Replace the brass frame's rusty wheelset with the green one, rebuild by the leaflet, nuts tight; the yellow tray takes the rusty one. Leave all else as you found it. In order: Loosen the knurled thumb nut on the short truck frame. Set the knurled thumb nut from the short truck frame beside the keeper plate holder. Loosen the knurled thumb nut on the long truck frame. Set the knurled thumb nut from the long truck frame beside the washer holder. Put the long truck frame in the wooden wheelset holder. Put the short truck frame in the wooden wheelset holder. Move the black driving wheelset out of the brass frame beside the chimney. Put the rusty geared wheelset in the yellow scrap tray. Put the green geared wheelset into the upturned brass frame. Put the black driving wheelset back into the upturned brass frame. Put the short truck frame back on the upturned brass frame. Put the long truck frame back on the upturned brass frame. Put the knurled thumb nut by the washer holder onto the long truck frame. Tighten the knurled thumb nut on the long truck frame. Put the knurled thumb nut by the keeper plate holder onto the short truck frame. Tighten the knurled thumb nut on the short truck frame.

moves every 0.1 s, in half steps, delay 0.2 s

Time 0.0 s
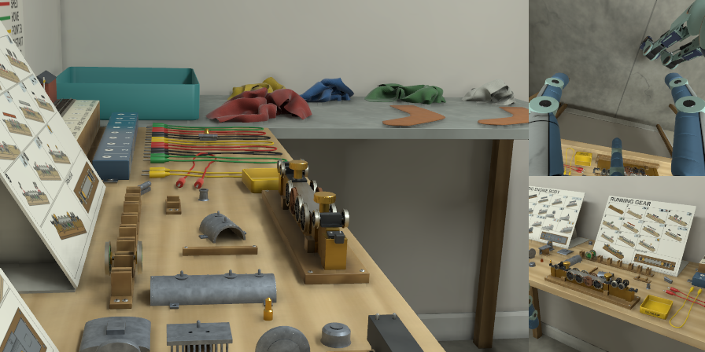C514 R631535555500600500490500401142t500418647i571541647m429541647e671429491

hold
B503499500
B511497500
B522494500
B533491500
B542488500
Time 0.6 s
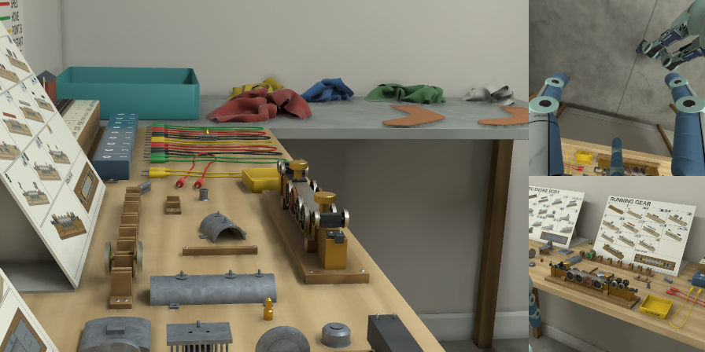C514 R627535556500600500490500401142t500418647i571541647m429541647e667429492

B549486500
B556484500
B560482500
B563482500
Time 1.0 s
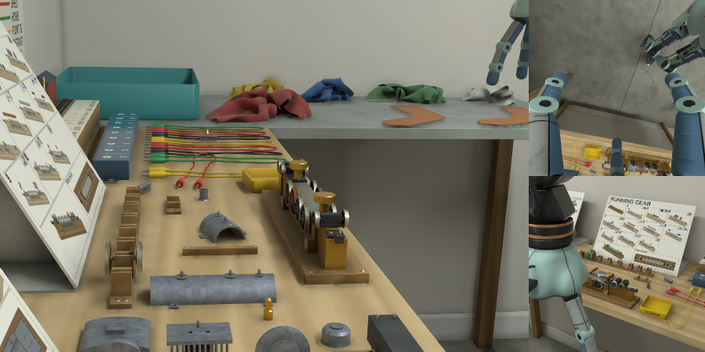C514 R607535564500600500490500401142t500418647i571541647m429541647e647429501

B564482500
B561482500
B557483500
B552485500
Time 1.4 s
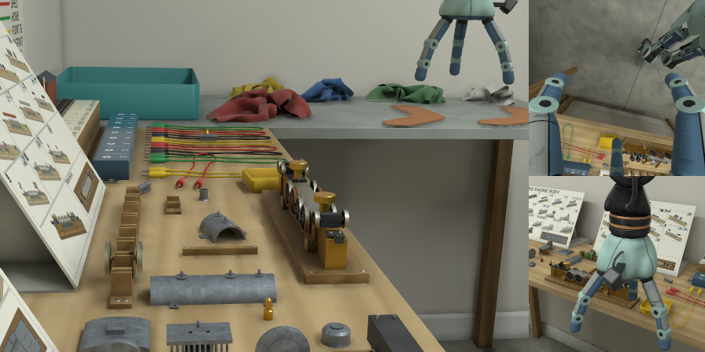C514 R579535576500600500490500401142t500418647i571541647m429541647e620429512

B546487500
B537490500
B528492500
B516495500
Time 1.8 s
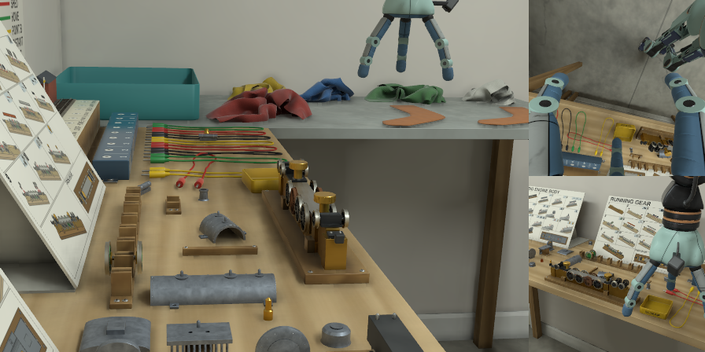C514 R559535584500600500490500401142t500418647i571541647m429541647e600429520

B507498500
hold
hold
hold
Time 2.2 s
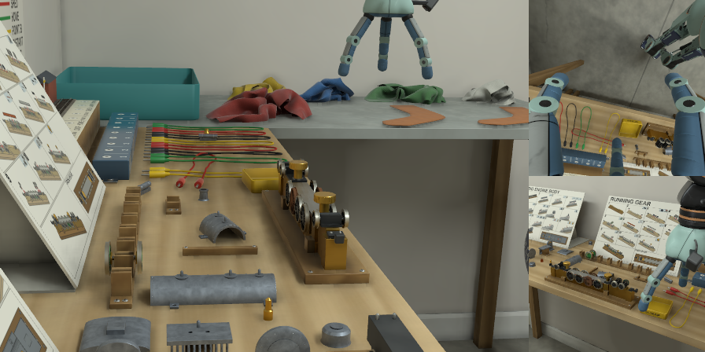C514 R556535586500600500490500401142t500418647i571541647m429541647e596429522

hold
R496502486500506500500t500505500i495497500m505497500
R491504467500512500500t500512500i490494500m510494500
R485506444500520500500i490494500m510494500
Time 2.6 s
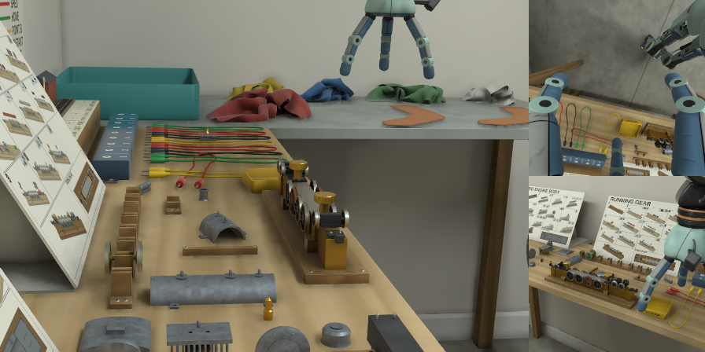C514 R555535585500600500488500401142t500419647i570540647m430540647e596429521

R480508425500530500500t500510499i491495499m509495499
R475508408500536500500t500507500i491495500m509495500
R474510399498540499500t500506500i490495500m510495500
R472510398497540501500t500505500i490494500m510494500
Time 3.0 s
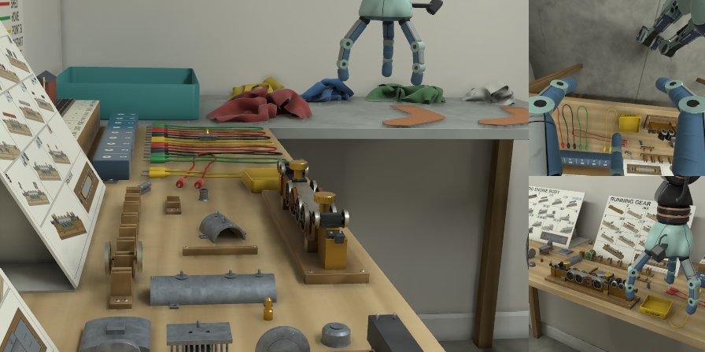C514 R551537569500600501467501405116t500433646i557533647m443533647e599427513

R472510395499540502500t500506500i490494500m510494500
R472510395500542500500t500507500i490494500m510494500
R472510395497542501500t500508500i490494500m510494500
R472512395497540501500t500508500i490494500m510494500
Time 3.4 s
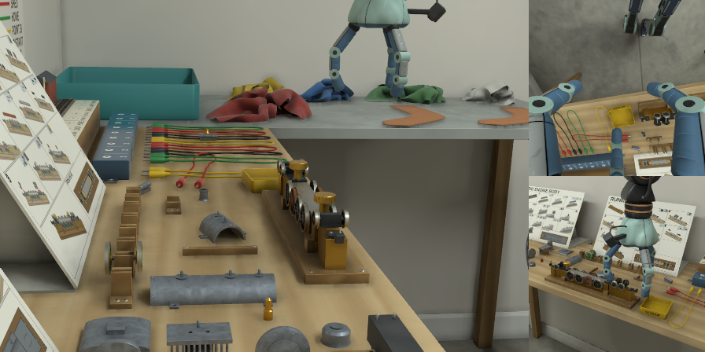C514 R545539546501600501440501420094t500440647i546526647m454526647e603425506

R470512394497542501500t500509500i490494500m510494500
R471510397497540501500t500509500i489494500m511494500
R472510395497540501500t500509500i489494500m511494500
R471512392497542501500t500512500i489494500m511494500
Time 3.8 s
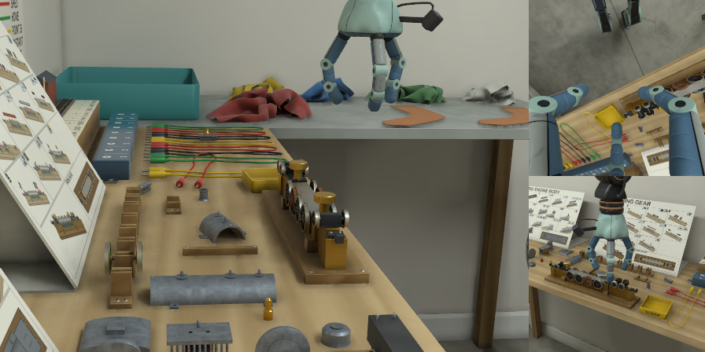C514 R539541523500600501418501442069t500451647i534520647m466520647e604425503

R471512392497542501500t500512500i495497500m505497500
R470510394497542501500t500512500i495497500m505497500
R472510395498542499500t500512500
R470510394498542499500t500504499i492495498m508495498
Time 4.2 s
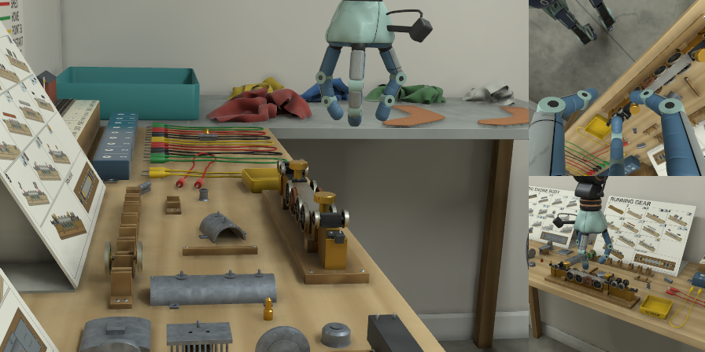C514 R532544500500600501404501471046t500464647i525515647m475515647e599426502

R470512394497540501500t500516494i477487489m523487489
R471512392497542501500t500506498i494496497m506496497
R472514398497540501500t500515495i486492492m514492492
R474526415497534501500t500495503i513508505m487508505
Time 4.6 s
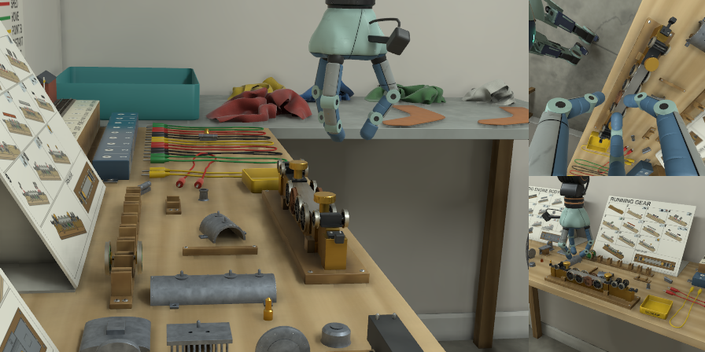C514 R526546477501600501400501502013t500478643i510506641m490506641e590429497

R480540436499524502500i512507505m488507505
R489542462499514502500
R496532486498506499500
R498518499
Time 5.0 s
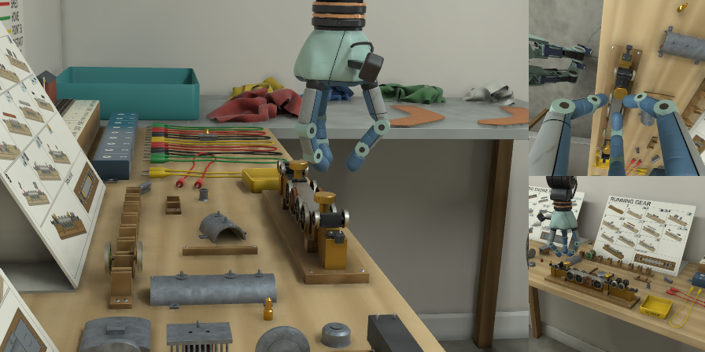C514 R522553462500600501402500521032t500474646i520512646m480512646e581433490

hold
R500500500
hold
hold
hold
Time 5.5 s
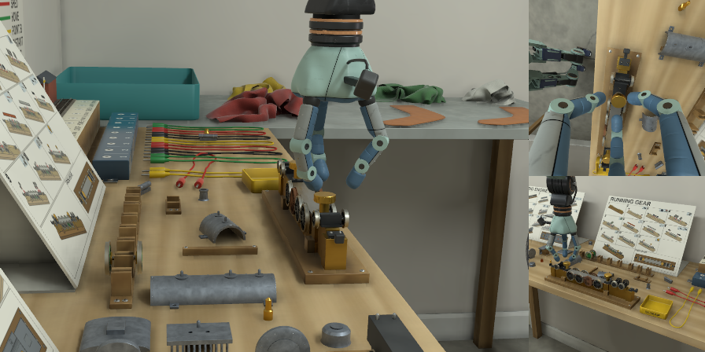C514 R522555462501600500402501522036t500473646i522513646m478513646e580434490

R499506502500494500500t500503499i496497498m504497498
R496514503499488502500t500516494i480489490m520489490
R495520504499482502500t500505498i493496497m507496497
R495522504500480500500t500517492i479488488m521488488
R495520504502480501500t500493504i510505506m490506506
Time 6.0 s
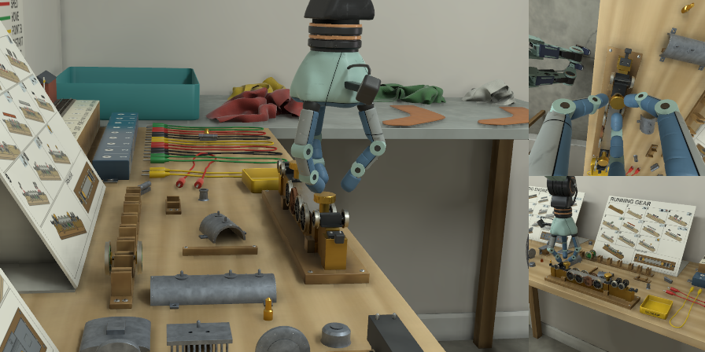C514 R521558462500600500401500514011t500483643i510506641m490506641e578435489

R496516503502484501500
R498512503t500488507
Rt500492504i515510508m485509508
Rt500498501i517511509m482511509
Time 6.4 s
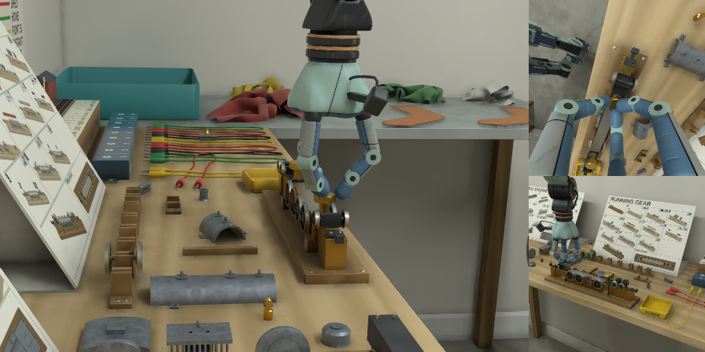C514 R521559463499600500400499503011t500478646i508504640m492505640e577435489

Rt500501499i520513509m480512509
Rt500509499i510507509m489506509
Rt500507499i506505506m493503506
R497516501501498498500t500506500i505504506m495502506
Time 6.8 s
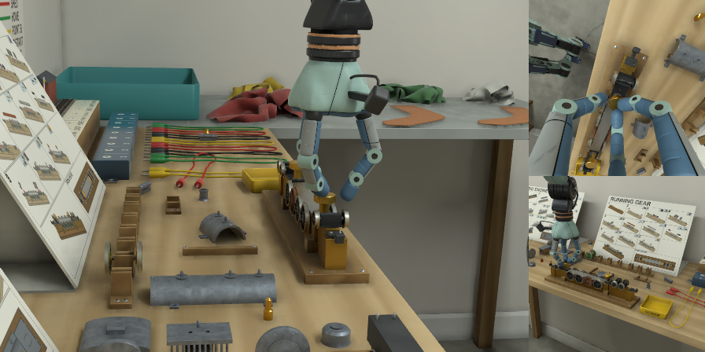C514 R521559463499600500400499503014t500477647i510505641m490506641e577435489

R499518502501496498500t500506500i503503505m497502505
R500518500501488498500t500501500
R500518500501450498500i502503504m498502504
R499520502501410498500i501502504m499502504
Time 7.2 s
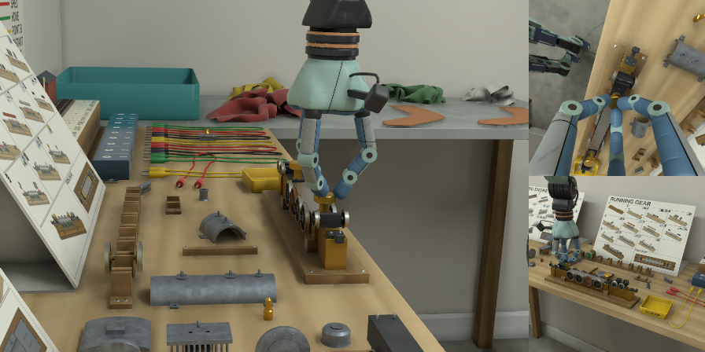C514 R521559463499600500400499498009t500482648i509504643m491504643e577435489

R499520502501392498500i500502503m499502503
R502520501501390498500m499502503
R502522501501388498500m500502503
R501522503502388497500i500502503
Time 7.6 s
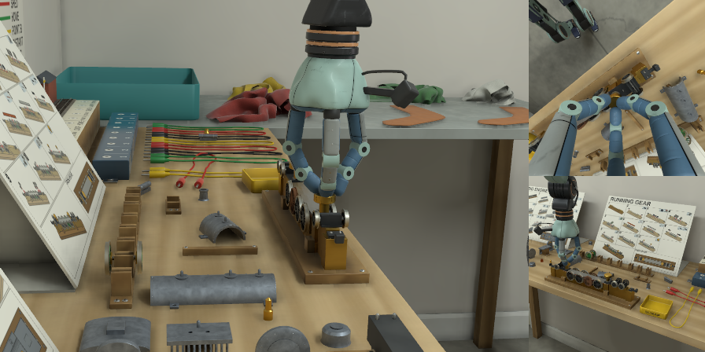C514 R521559463499600500428499431008t500481647i508503644m492503644e577435489

R501520503502386497500m500502503
R503522502501386498500m500501503
R503522502501388498500i500501503m500501503
R503522504503388499500
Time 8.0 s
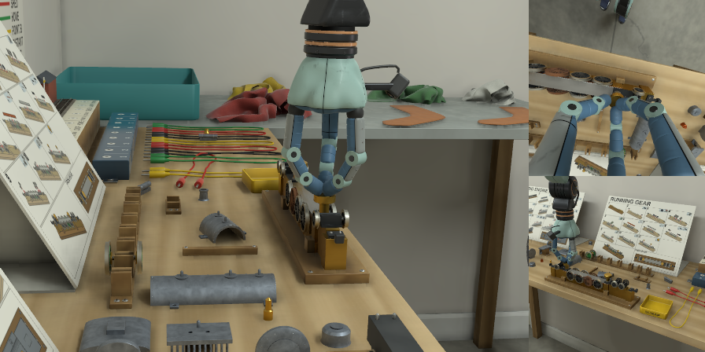C514 R520558463499600499504499400005t500482647i507503644m493502644e577435489

R501522503503388499500t500505498i500501500m501501500
R500522504503388499500t500509497i496498498m505498498
R500522504503388499500t500509496i494497497m506498497
R500520504501388498500
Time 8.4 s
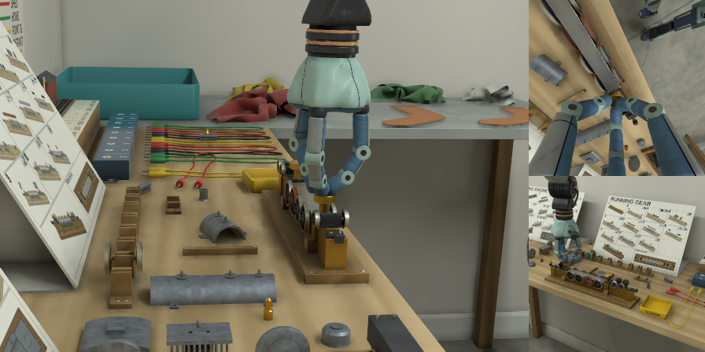C514 R521558463500600499577500437003t500486646i506504644m493503644e577435489

R500520504501386498500t500505498i494496497m507497497
R501520503503396499500t500505498i493496497m509496497
R499520502502434501500t500506497i493495496m510496496
R498520503500476500500t500507497i492495495m511495495
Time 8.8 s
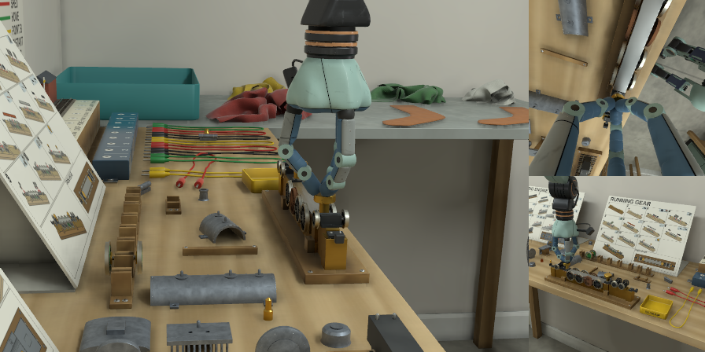C514 R521559463500600500599500513000t500489644i505503643m493502643e577435489

R498520503t500507496i491494494m512495494
Rt500508496i490494494m512495494
Rm512495494
Rt500502499i496498498m505499498
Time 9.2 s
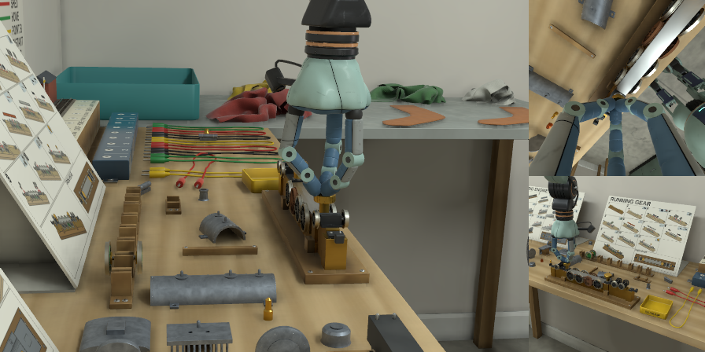C514 R521559463500600500597501524000t500490644i505502642m494501642e577435489

Rt500492501i508506502m493506502
Rt500485503i517511504m484511504
Rt500483504i518511505m482513505
R501514503501500498500t500484503i519511506m479515506
Rt500495501i522512508m477515508
Ri523512508m476515508
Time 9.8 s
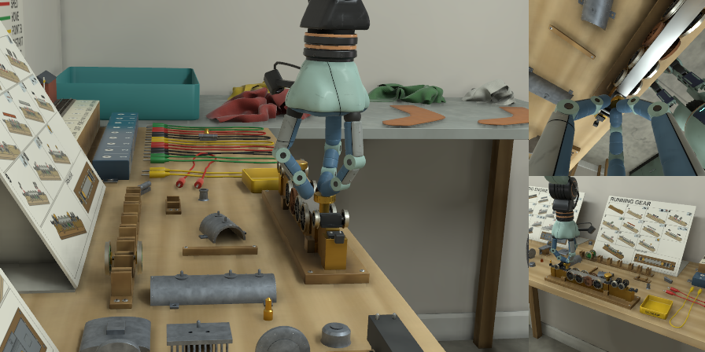C514 R520559463500600500597500524013t500476647i508506640m491504640e577436489

Rt500502500i524513508m476515508
R506516501i524513508m479513507
Ri526514509m502499500
Rm510494498
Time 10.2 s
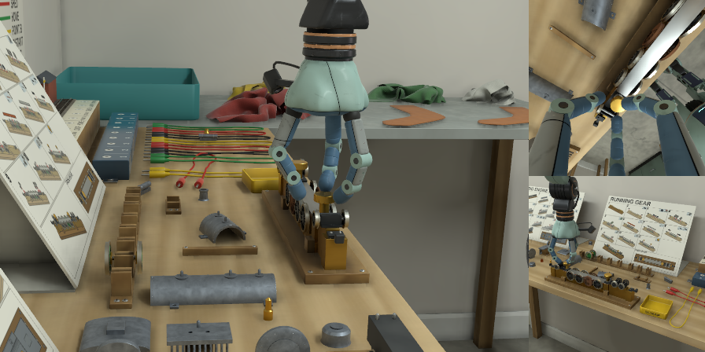C514 R520559463500600500597500524037t500473647i514509641m468519648e577436489

Ri497498500m512493498
Ri488493498m508495499
Ri486493498m506495499
Ri492496498
